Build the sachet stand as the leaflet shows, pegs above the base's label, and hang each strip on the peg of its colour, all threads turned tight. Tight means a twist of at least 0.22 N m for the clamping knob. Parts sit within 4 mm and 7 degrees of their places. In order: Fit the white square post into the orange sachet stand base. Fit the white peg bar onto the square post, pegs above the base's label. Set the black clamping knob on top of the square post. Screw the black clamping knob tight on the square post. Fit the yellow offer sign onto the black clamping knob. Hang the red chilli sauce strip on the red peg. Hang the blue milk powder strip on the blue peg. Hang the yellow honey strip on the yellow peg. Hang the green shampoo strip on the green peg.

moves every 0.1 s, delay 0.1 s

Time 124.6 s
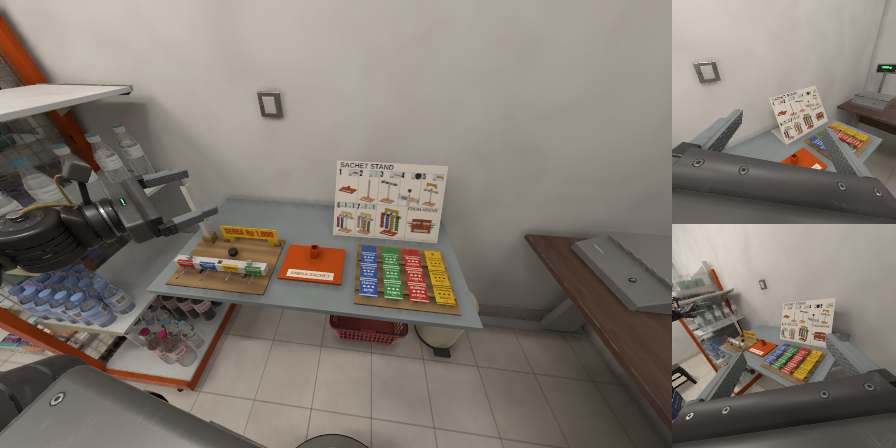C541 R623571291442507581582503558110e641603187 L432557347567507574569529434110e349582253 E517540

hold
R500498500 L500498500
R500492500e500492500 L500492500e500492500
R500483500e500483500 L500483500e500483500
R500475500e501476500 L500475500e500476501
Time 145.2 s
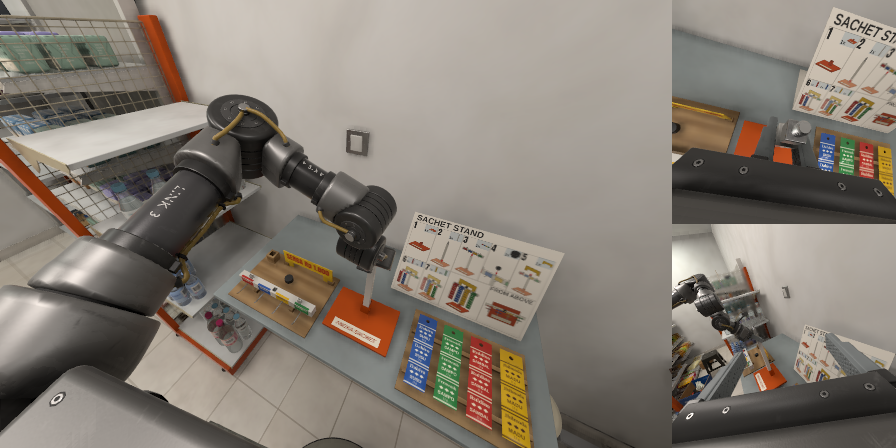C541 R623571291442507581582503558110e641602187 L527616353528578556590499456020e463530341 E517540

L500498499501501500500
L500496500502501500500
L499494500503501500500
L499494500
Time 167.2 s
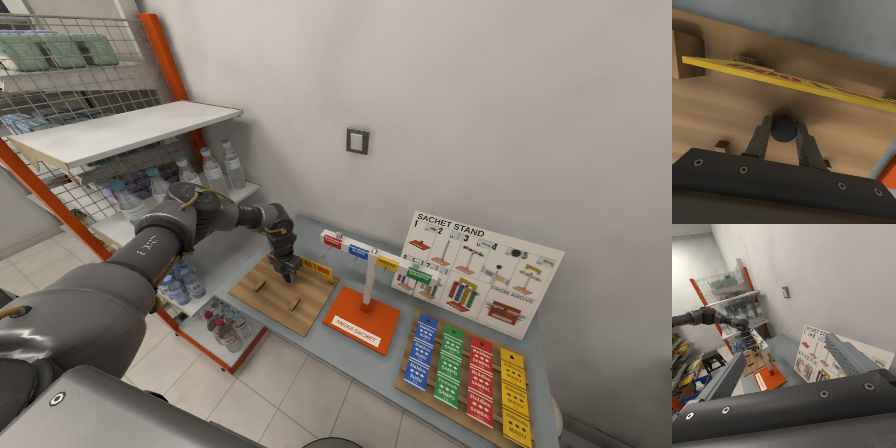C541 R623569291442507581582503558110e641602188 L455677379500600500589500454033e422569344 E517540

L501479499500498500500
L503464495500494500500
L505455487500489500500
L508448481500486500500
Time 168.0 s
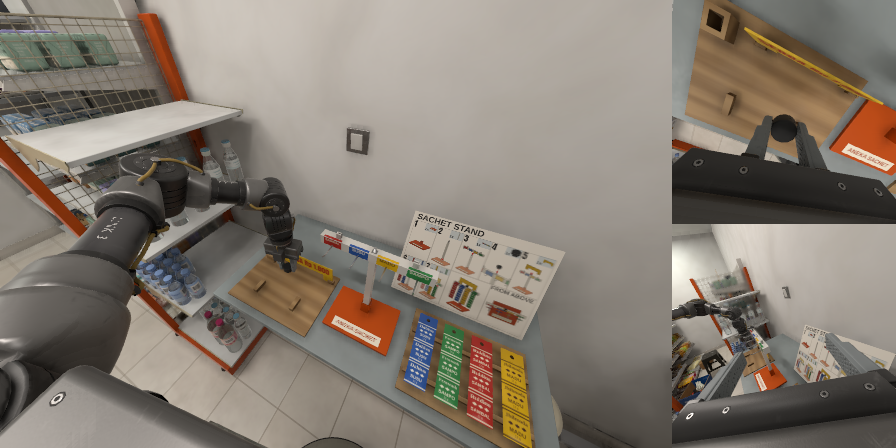C541 R623569291442507581582503558110e641602188 L460649370500600501597500477033e413552343 E517540

L515445479499483500500e505459497
L517445481499482500500e510450495
L519445481499482500500e514448493
L523445483499482500500e518451492
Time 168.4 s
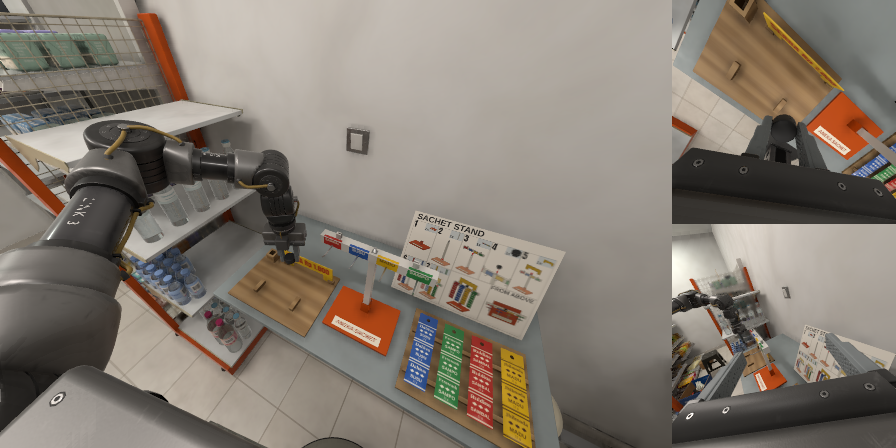C541 R623569291442507581582503558110e641602188 L466627362500600501600500501033e413536341 E517540

L527447484499481500500e522454491
L532452486499480500500e528458491
L538456487499480500500e533465492
L546463489499480500500e541470492
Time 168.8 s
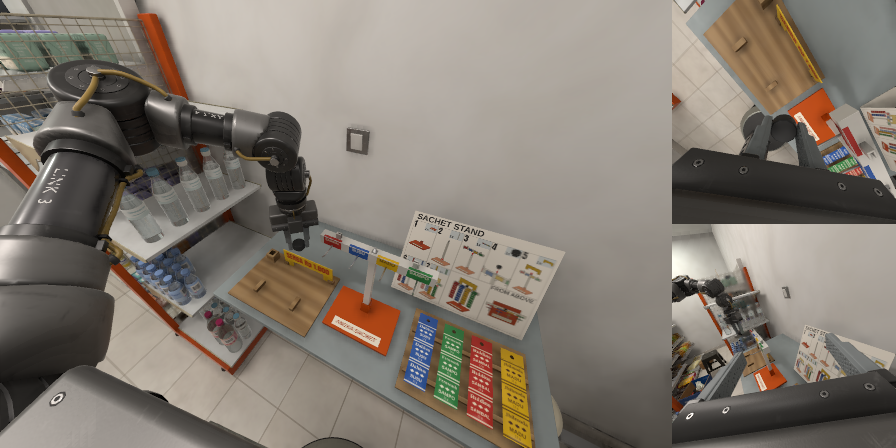C541 R623569291442507581582503558110e641602188 L476606356500600501596499527033e421517337 E517540

L551470490499480500500e548474492
L555480492500481500500e551483494
L558487493500481500500e553493496
L558496495500482500500
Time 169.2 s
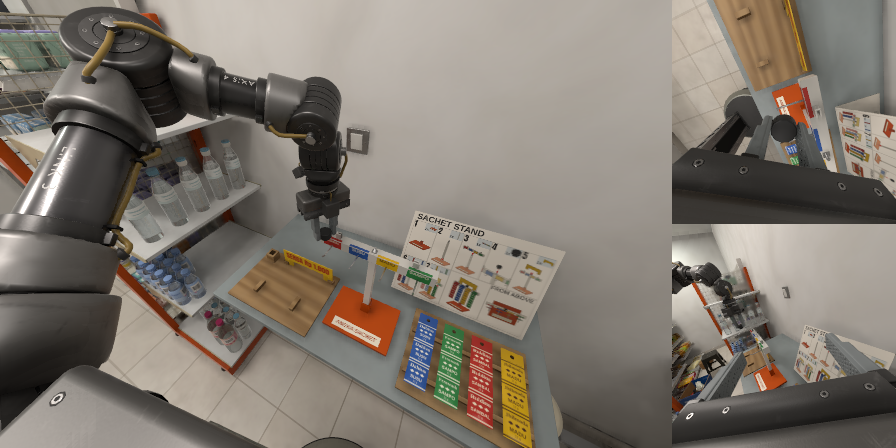C541 R623569291442507581582503558110e641602188 L496593352500600500585500552033e439506334 E517540

L555501496500484499500
L548507497500486499500
L537511498500488499500
L525513499500491499500
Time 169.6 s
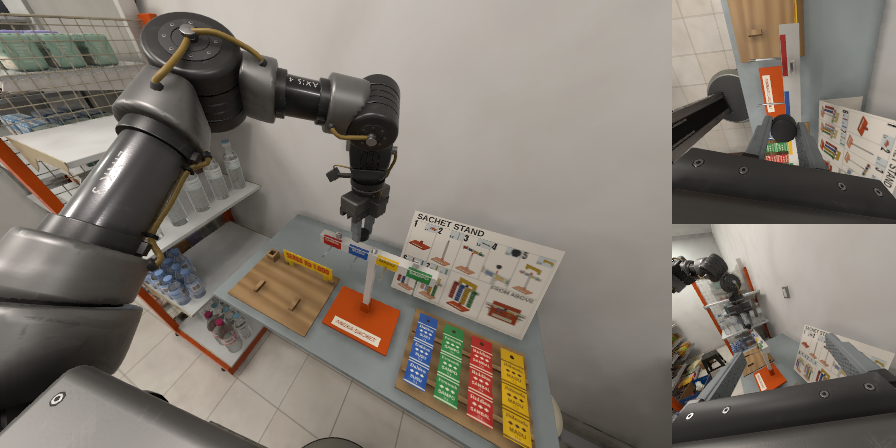C541 R623569291442507581582503558110e641602188 L518593350500600500571500571033e459509333 E517540

L513512500501494500500
L504508500501497500500
hold
hold
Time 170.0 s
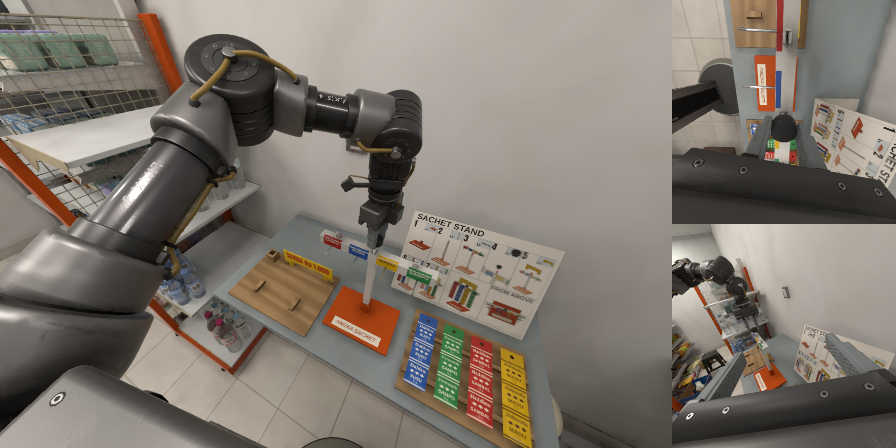C541 R623569291442507581582503558110e641602188 L525598350500600500564500577033e467513333 E517540

hold
L500500500
L500502500
L499505500499500500500
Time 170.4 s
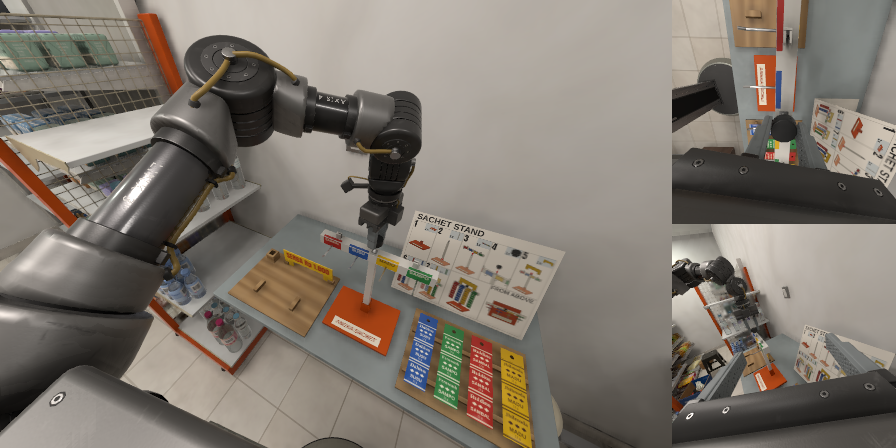C541 R623569291442507581582503558110e641602188 L525598350500600501564499577033e467513334 E517540

L499506500
L499506500
L500506500
L500506499
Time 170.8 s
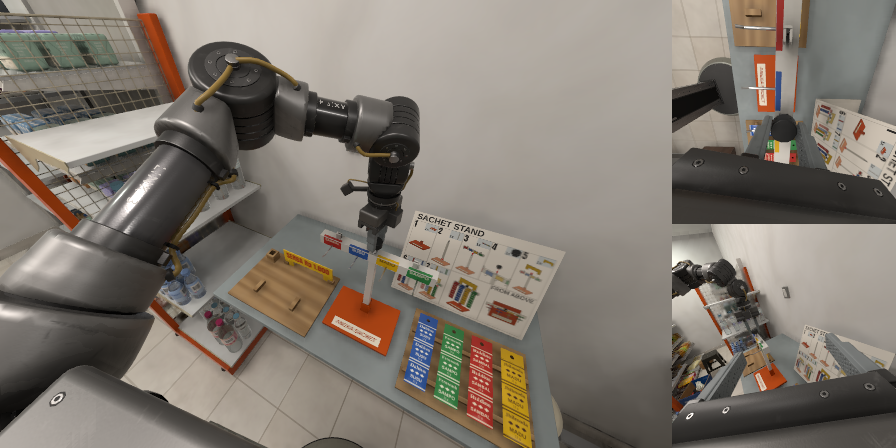C541 R623569291442507581582503558110e641602188 L525600350500600500564500577033e467515334 E517540

L500506499
L499506500
L499505500
hold
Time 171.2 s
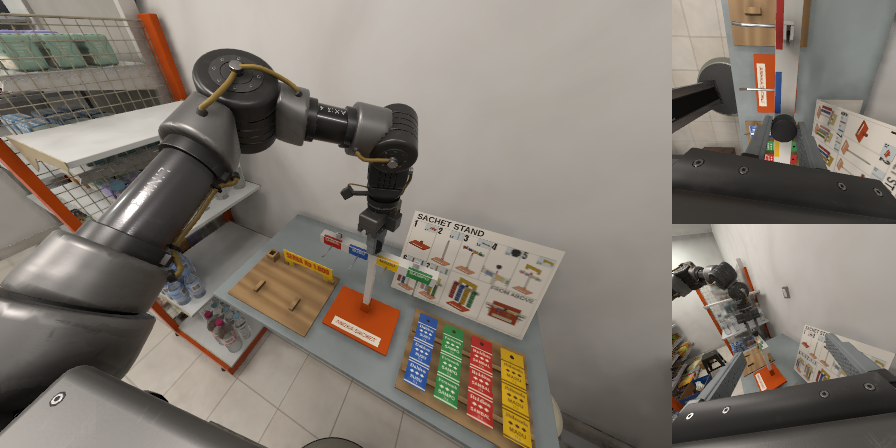C541 R623569291442507581582503558110e641602188 L525603350500600500564500577033e467516335 E517540

L500500500
hold
hold
hold
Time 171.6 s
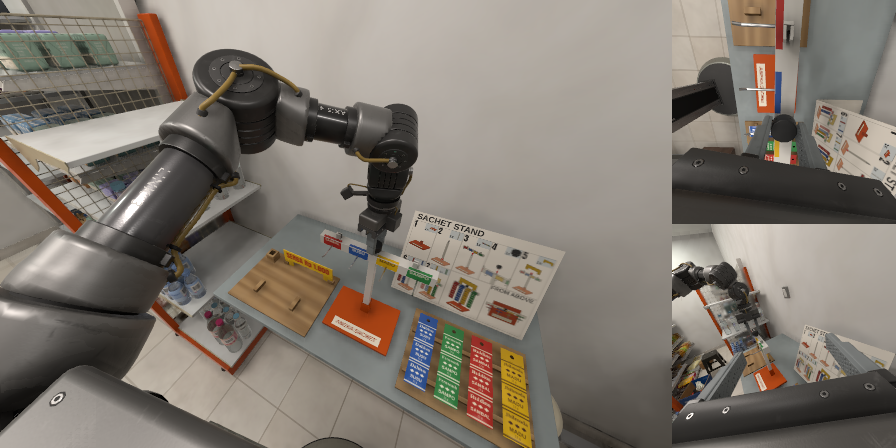C541 R623569291442507581582503558110e641602188 L525603350500600500564500577033e467516335 E517540

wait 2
L500500500500521500500
L500500500500543500500
L500500500500555500500
L499500500500556500500
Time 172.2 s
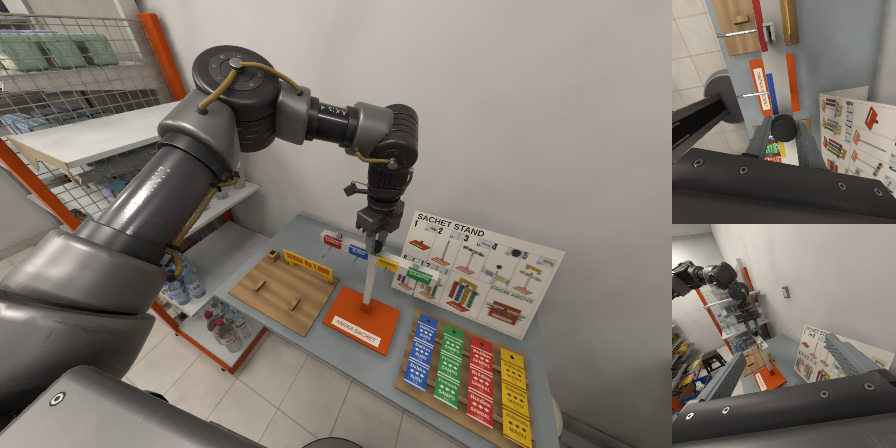C541 R623569291442507581582503558110e641602188 L525603350500600500582500557033e468515334 E517540

L499500500500557500500e504485491
L499500500500557500500
L500500500500557500500
L500500500500556500500
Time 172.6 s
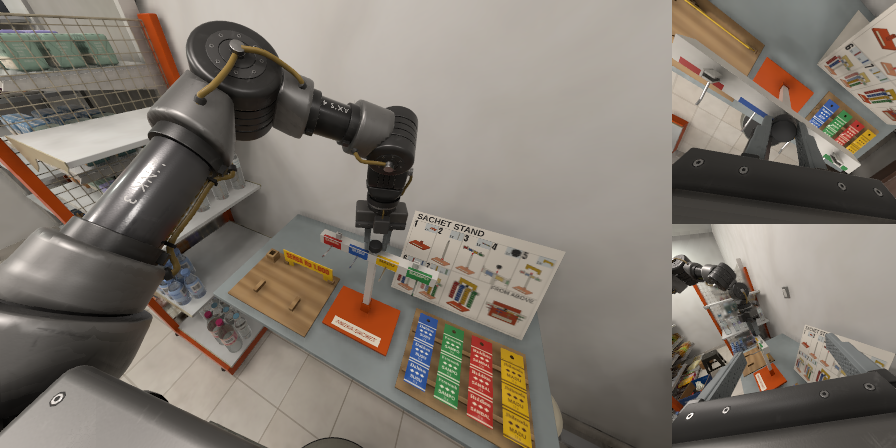C541 R623569291442507581582503558110e641602188 L525603350500600500598500482033e469510331 E517540

L500500500500556500500
L499500500500556500500
L499500500500557500500e503495496
L499500500500557500500e500500500
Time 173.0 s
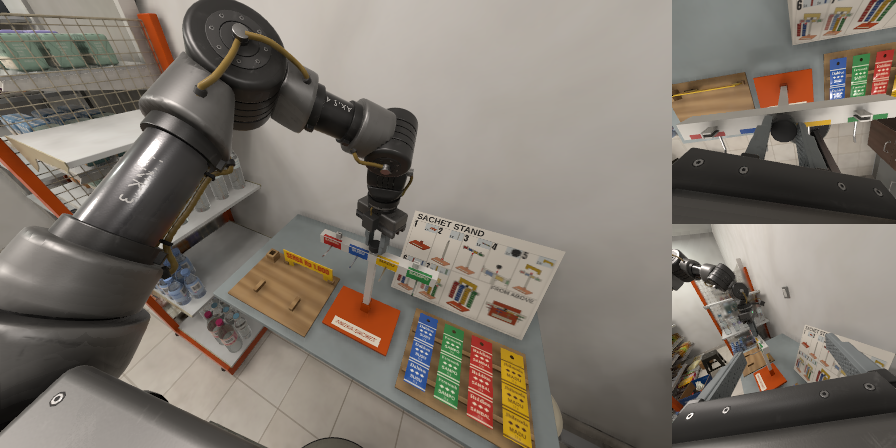C541 R623569291442507581582503558110e641602188 L525603350500600500557500418033e471506328 E517540

L499500500500556500500e500500500
L499500500500557500500e501500500
L500500500500557500500
L500500500500557501500e502500499
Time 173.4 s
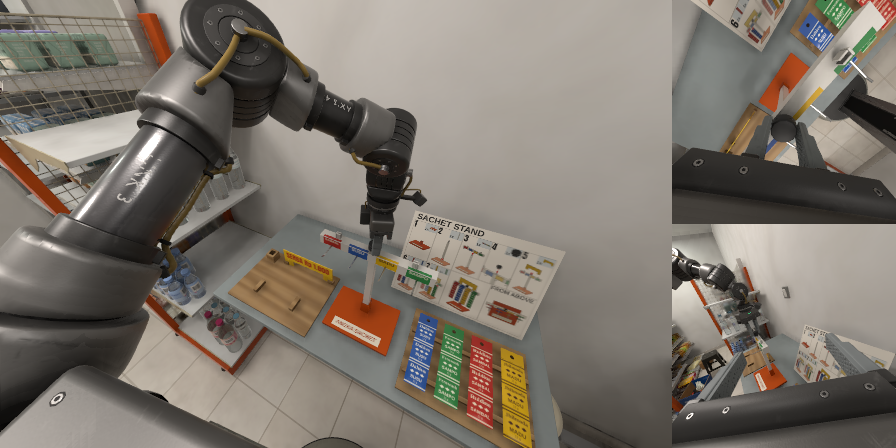C541 R623569291442507581582503558110e641602188 L525603350500600500482500402033e471505328 E517540

L500500500500556501500e501501500
L499500500500556501500
L499500500499557500500e503495495
L499500500500554500511
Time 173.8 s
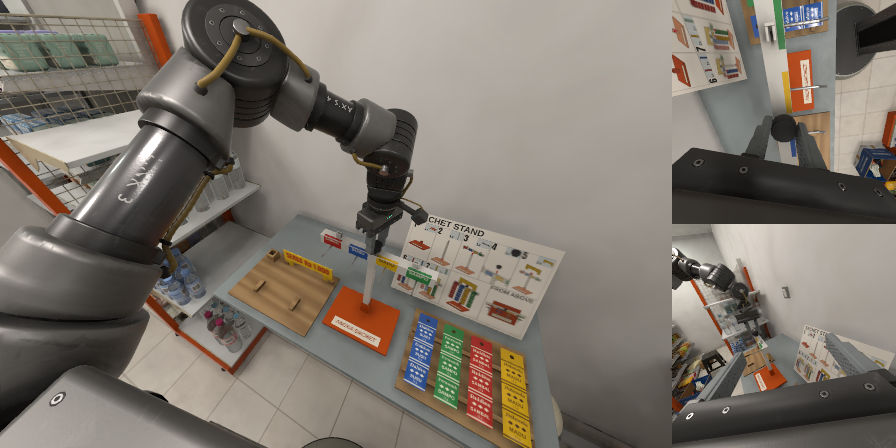C541 R623569291442507581582503558110e641602188 L525603350500600500418500443033e471505327 E517540

L499500500500535500500
hold
L500500500
L500500500500496500500
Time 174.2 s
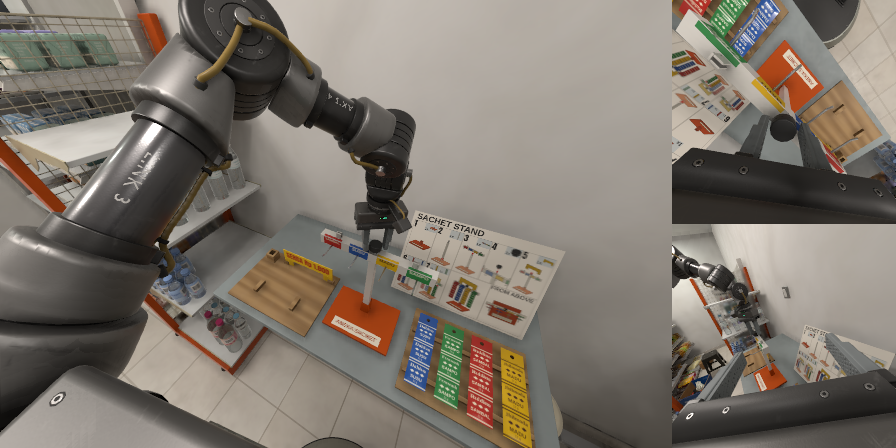C541 R623569291442507581582503558110e641602188 L525603350500600500400500491044e472503326 E517540

L500500500500477500500
L500500500500456500500
L500500500500444500500
L500500500500441500500
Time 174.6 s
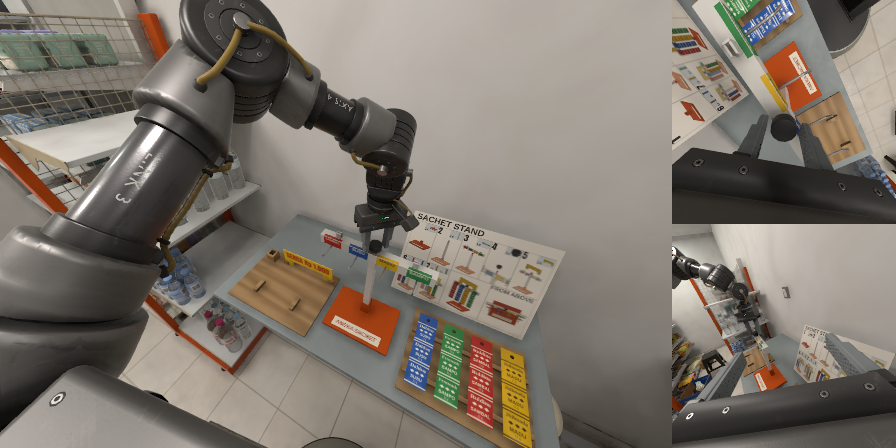C541 R623569291442507581582503558110e641602188 L525603350500600500407500462044e471504327 E517540

L499500500500441500500
L500500500500441500500
L500500500500441500500
L500500500500441500500
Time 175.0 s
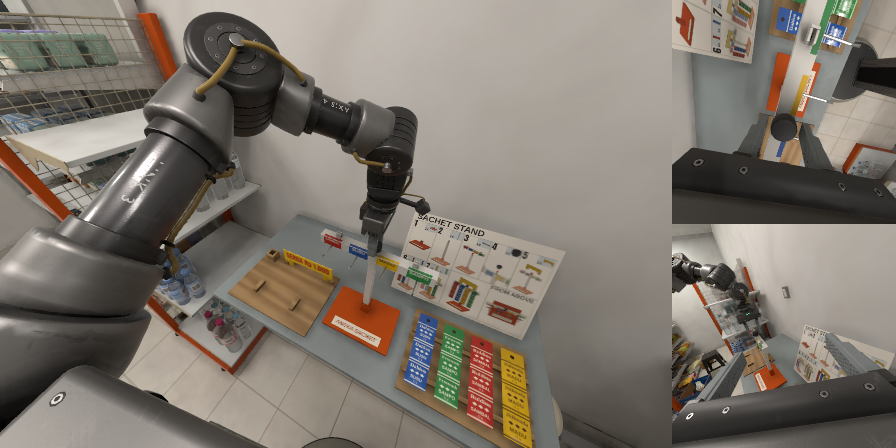C541 R623569291442507581582503558110e641602188 L525603350500600500464500407044e469509331 E517540

L499500500500441500500
L499500500500441500500
L500500500500441500500e500507504
L500500500500442501500e502501500
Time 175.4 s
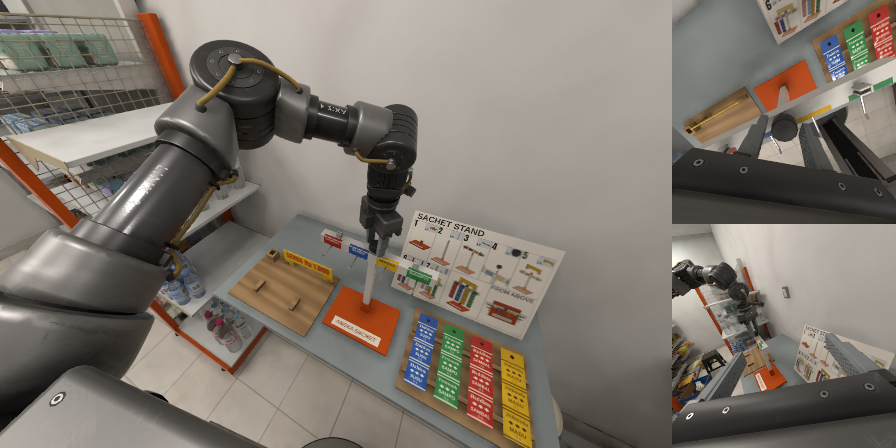C541 R623569291442507581582503558110e641602188 L525603350500600500545500411044e467515334 E517540

L500500500500441501500e502501500
L500500499500440500500e500500500
L500500500500441500500e499501501
L499500500500442500500e500498499
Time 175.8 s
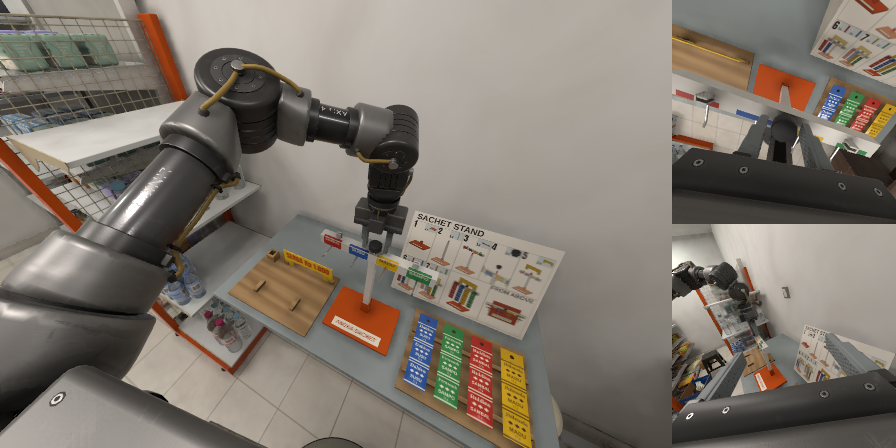C541 R623569291442507581582503558110e641602188 L525603350500600500596500472044e467516335 E517540

L499500500500441500500
L500500500501441500500e500500500
L500499500500441500500e501498499
L500500500500442500500e501497498
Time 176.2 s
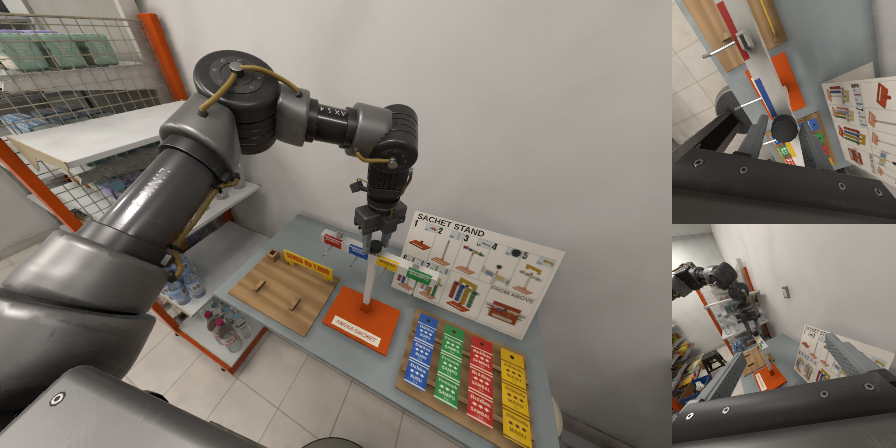C541 R623569291442507581582503558110e641602188 L525603350500600500586500551044e467516335 E517540

L500500500500441500500e501499499
L499500500500440500500e501500500
L499499500500441500500e500500500
L499500500500441500500e500502501
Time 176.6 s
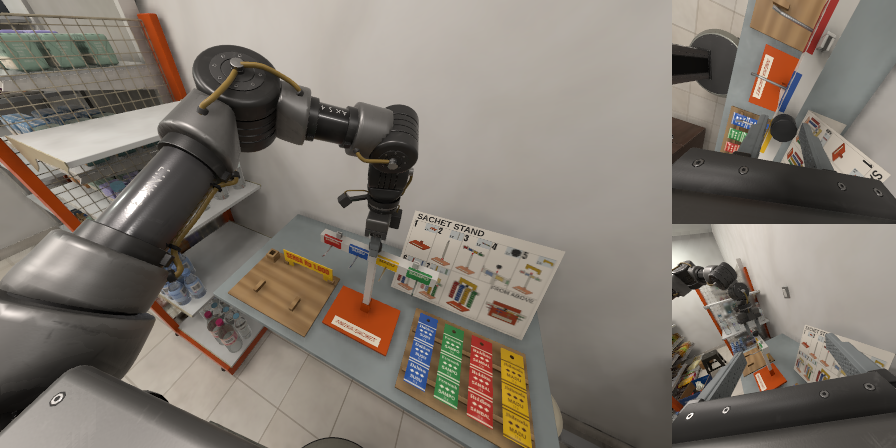C541 R623569291442507581582503558110e641602188 L525603350500600500521500598044e467515334 E517540

L500500500500441500500e501499499
L500500500500441500500
L500500500500442500500e499506503
L500500500500444500500e499506503
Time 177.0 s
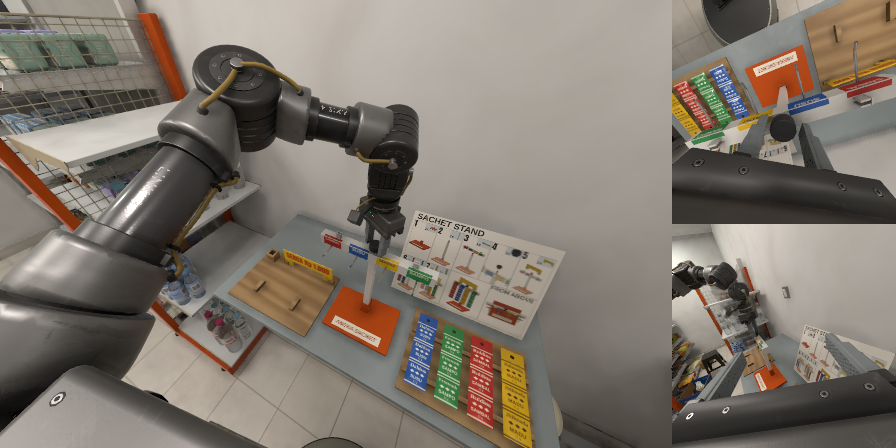C541 R623569291442507581582503558110e641602188 L525603350500600500443500582044e468516335 E517540

L500500500500464500500
L499500499500485500500
hold
L500500499500500500460
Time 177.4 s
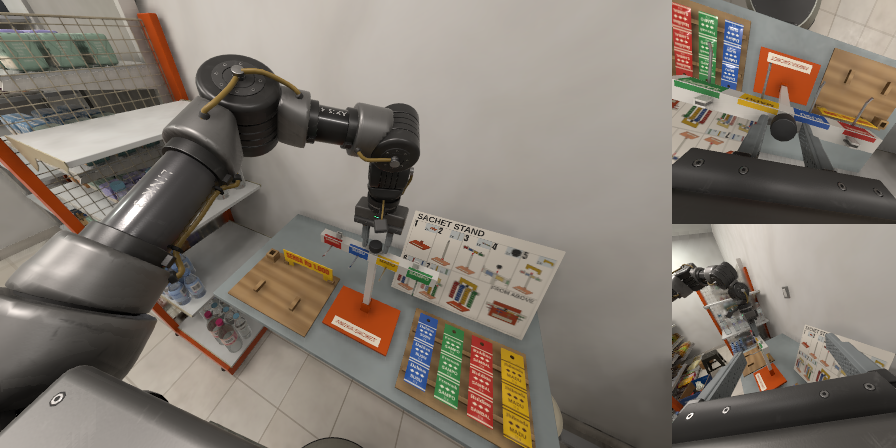C541 R623569291442507581582503558110e641602188 L525603350500600500409500542044e467518335 E517540

L500500500500500500460
L500500500500500500460
L500500500500501500460
L500500500500501500490
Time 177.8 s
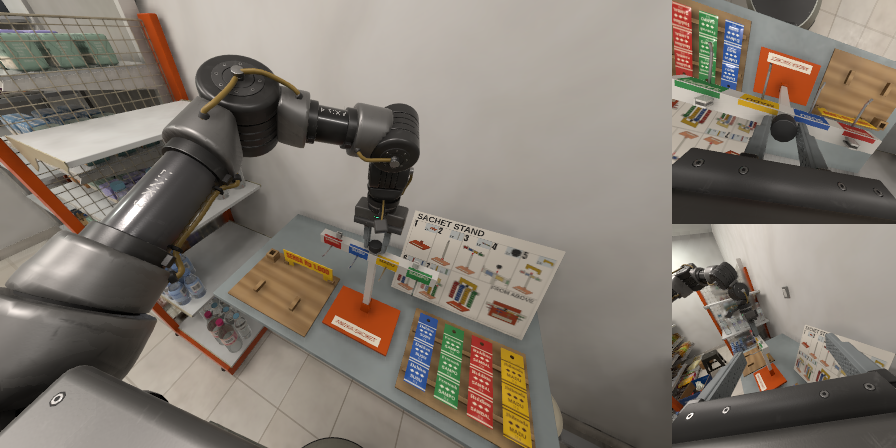C541 R623569291442507581582503558110e641602188 L525603350499600500409500542033e467518335 E517540

L500500500500500500490
L499500500500500500490
hold
hold
L500500500
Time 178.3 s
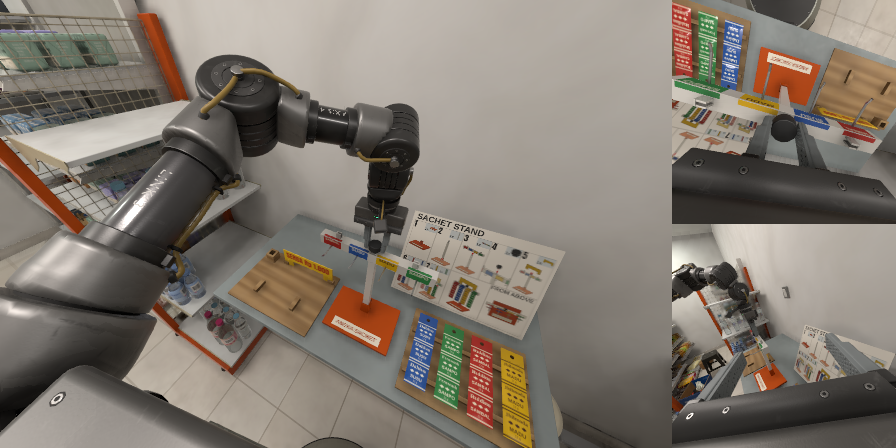C541 R623569291442507581582503558110e641602188 L525603350500600500409500542033e467518336 E517540

hold
hold
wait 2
L499500500500523500500
L500500500500545500500e501489495
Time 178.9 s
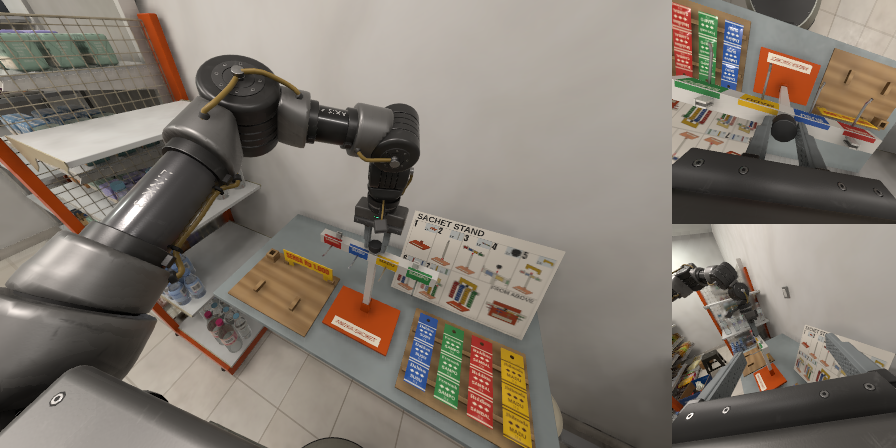C541 R623569291442507581582503558110e641602188 L525603350499600500409499542033e467518335 E517540

L500500500500558500500
L500500500500559500500
L500500500499559500500e503487492
L499500500499559500500
